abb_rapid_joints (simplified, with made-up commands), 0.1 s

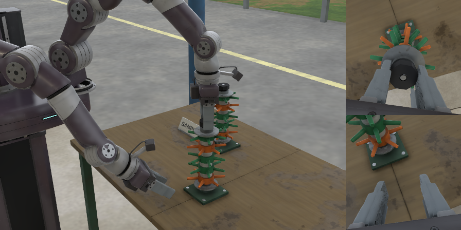R joints -42 52 43 54 115 28 38, 429 278 87, 17 73 -66, 97 -22 0, 50. L joints 34 29 16 89 0 45 -154, 420 434 239, 0 0 -100, 87 -50 0, 38. Torso joints 781. Base. Camera 1242 -243 731, -76 52 -40, 57 82 -2
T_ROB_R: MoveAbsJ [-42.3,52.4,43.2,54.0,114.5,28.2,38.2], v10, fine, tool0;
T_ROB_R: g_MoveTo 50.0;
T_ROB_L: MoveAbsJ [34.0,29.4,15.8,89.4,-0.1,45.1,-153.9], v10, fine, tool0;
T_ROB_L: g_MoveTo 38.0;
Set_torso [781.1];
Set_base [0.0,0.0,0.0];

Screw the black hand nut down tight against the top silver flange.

T_ROB_L: MoveAbsJ [33.9,29.5,15.7,89.3,-0.1,45.3,-153.8], v10, fine, tool0;
T_ROB_L: g_MoveTo 52.0;
Set_base [0.1,0.0,0.0];
